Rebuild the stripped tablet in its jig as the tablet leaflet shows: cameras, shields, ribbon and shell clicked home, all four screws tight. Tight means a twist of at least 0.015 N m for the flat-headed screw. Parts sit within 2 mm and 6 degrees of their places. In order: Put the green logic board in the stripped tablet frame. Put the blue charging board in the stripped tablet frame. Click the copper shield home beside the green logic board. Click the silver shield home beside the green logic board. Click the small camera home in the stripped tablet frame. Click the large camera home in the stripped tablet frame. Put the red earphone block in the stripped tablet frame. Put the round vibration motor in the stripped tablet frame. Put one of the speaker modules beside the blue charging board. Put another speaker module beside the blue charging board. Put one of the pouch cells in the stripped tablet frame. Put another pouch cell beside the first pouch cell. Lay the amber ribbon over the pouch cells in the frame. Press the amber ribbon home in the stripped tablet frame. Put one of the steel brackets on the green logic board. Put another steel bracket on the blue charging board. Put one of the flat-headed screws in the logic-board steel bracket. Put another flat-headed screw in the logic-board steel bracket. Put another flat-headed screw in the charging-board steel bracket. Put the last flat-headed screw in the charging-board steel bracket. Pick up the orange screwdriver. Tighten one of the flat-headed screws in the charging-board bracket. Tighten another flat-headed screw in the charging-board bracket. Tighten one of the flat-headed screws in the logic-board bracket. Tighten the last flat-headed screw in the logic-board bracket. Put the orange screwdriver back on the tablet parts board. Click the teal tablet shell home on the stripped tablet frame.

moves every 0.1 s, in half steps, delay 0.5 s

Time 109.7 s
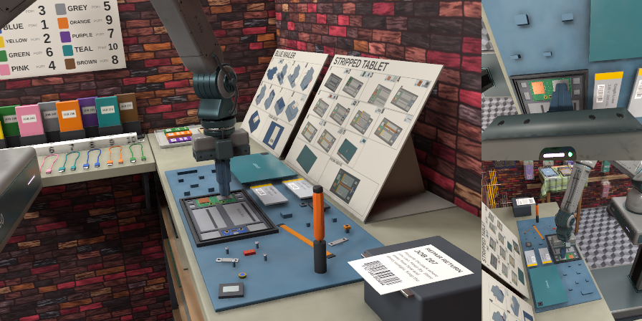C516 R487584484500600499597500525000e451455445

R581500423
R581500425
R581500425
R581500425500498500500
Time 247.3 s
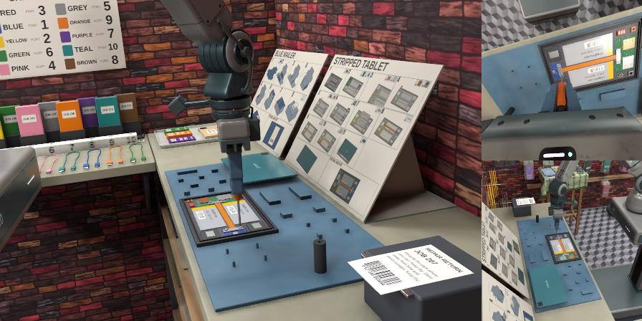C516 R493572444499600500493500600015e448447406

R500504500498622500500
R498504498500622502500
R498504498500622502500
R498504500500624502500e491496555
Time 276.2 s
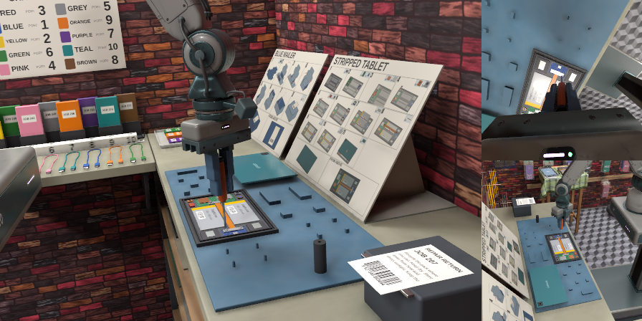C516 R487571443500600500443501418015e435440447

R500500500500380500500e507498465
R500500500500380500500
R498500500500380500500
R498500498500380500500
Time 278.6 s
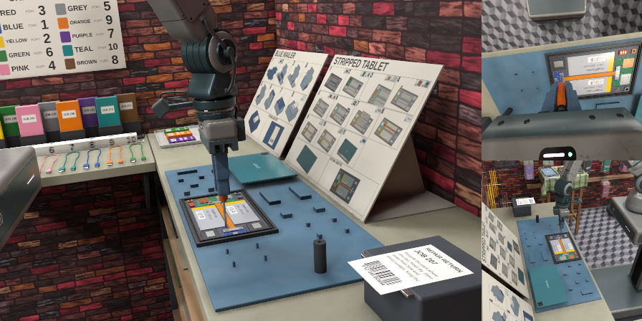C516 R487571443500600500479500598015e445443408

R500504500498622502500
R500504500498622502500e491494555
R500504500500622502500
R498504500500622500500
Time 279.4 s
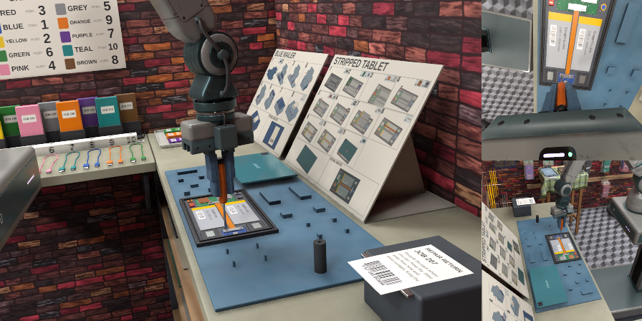C516 R487571443500600501597500524015e441439425

R498504500500624502500
R498504500500622502500
R498504500500622502500
R498504500500622502500
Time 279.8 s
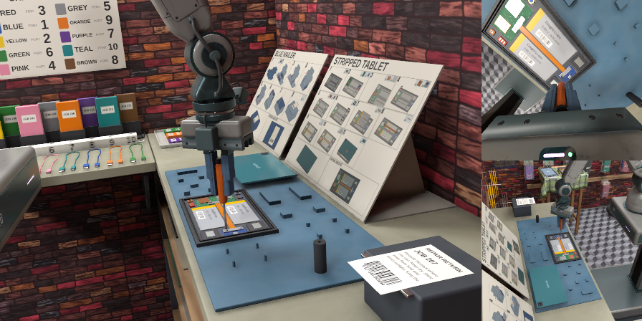C516 R487571443500600500586500449015e439438432

R498504500500622502500e491514553
R498504500500622502500
R498504500500622502500
R498504500500622502500
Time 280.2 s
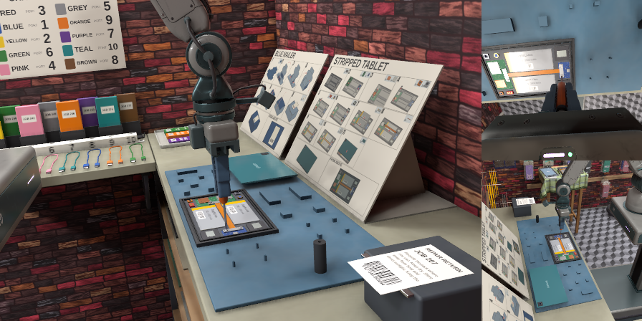C516 R487571443501600500515500401015e437439440

R498504500500622502500
R498504502498622500500
R498504502498622500500
R498504500500622500500
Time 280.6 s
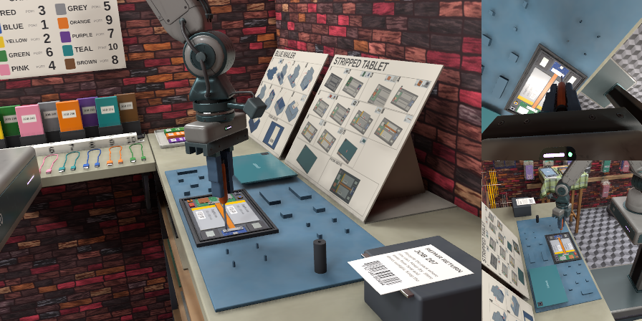C516 R487571443501600500425501433015e434442453

R498504500502622502500
R500502500500622502500
R500502502498614502500e489534551
R498498502498572500500
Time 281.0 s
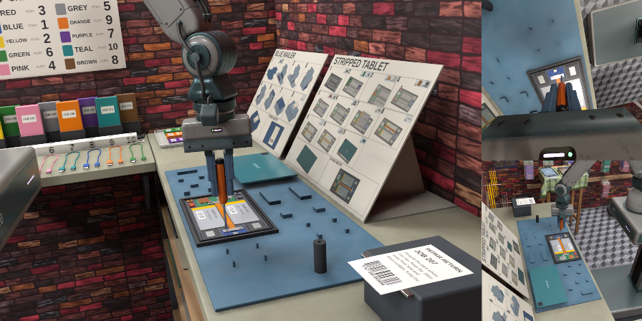C516 R487571443501600500401501515015e432445463

R498494500500518500500
R498492500502456500500
R500494500502408502500
R500500500500384500500
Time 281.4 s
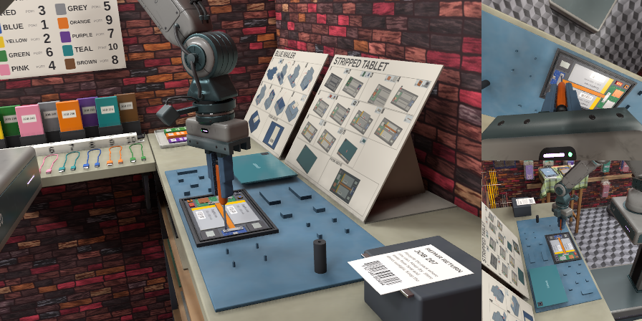C516 R487571443501600500449500586015e430451472

R500500500500378500500e510476459
R500498498500378500500
R500498500500380500500
R502500500502380500500
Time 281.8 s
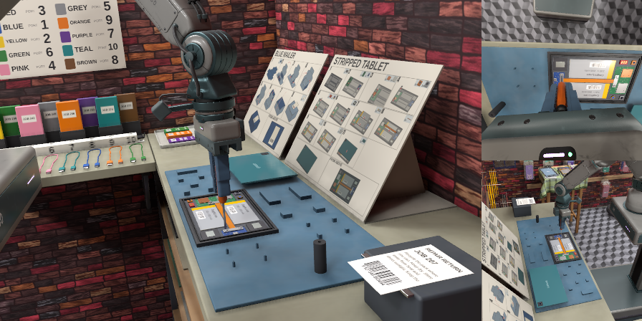C516 R487571443501600500456501590015e429450472

R500500500502380500500
R500500498500380500500
R500498500500380500500
R500498500500380500500
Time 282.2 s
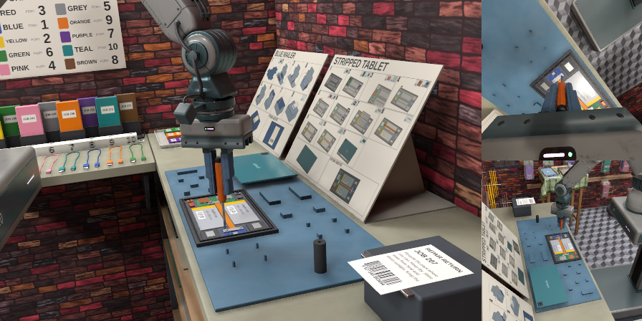C516 R487570443501600499401501514015e432444460

R500500500502380500500
R498500500500380500500
R500500500500380500500
R500500500500380500500
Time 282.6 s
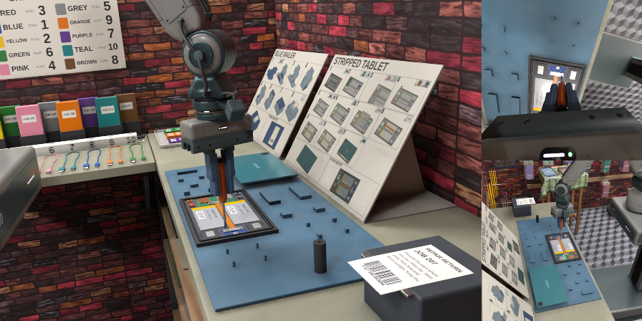C516 R487571443500600500426500432015e435440450

R500500500500380500500e507498463
R500498500500380500500
R500500500500380500500
R500500498502380500500
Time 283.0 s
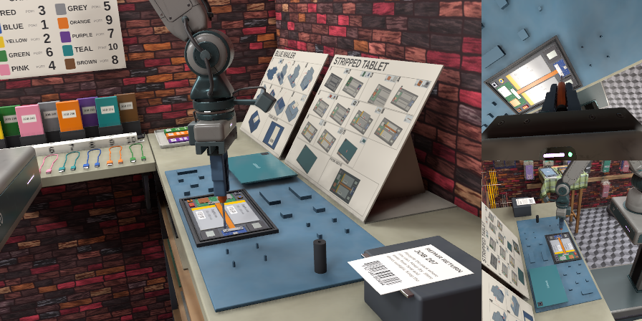C516 R487571443500600500506500400015e437439441

R500500498502380500500
R498500500500380500500
R498500502500380498500
R500500500500380500500e509504463
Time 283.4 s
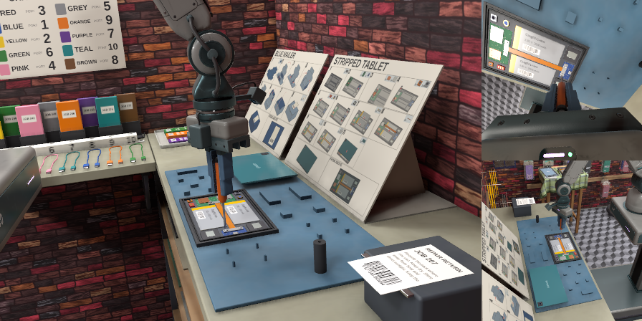C516 R487571443500600500581500441015e439438432

R500500498500380500500
R500500500500380500500
R500500500500380500500
R500500500500380500500
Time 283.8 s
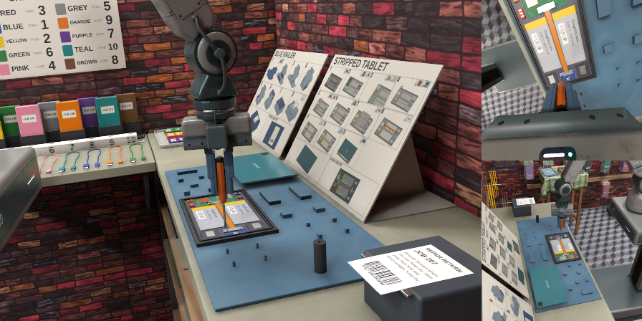C516 R487571443499600500597501525015e441439423

R500500500502388500500
R500500500502428500500
R500500500500472500500
hold
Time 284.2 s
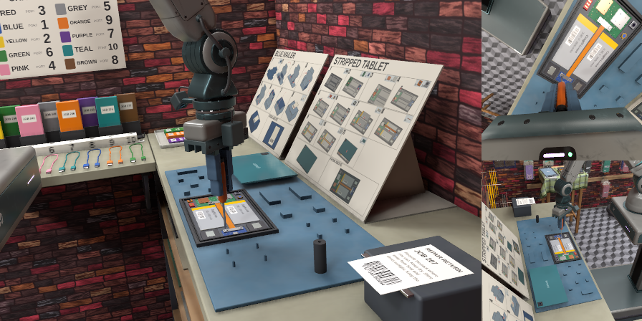C516 R487571443500600500542501591015e443441414

hold
R500504498
R500508498500502500500
R500510500500512500500
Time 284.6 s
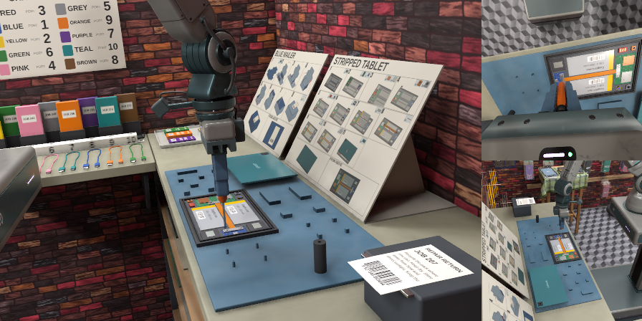C516 R487571443500600500479500598015e444443408

R498512500500520500500
R498512500502516500500
hold
hold
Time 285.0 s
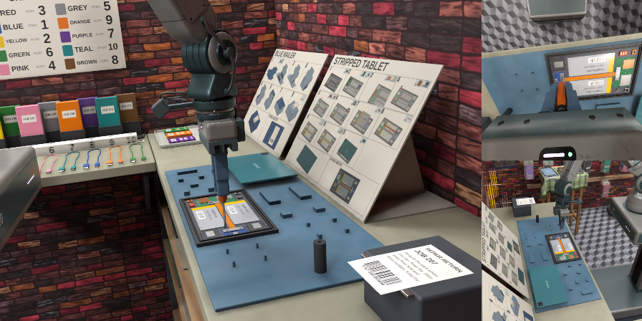C516 R487572443500600500478500598015e445443408

hold
R500512502500528500500
R500512502500558500500
R500512502500582502500
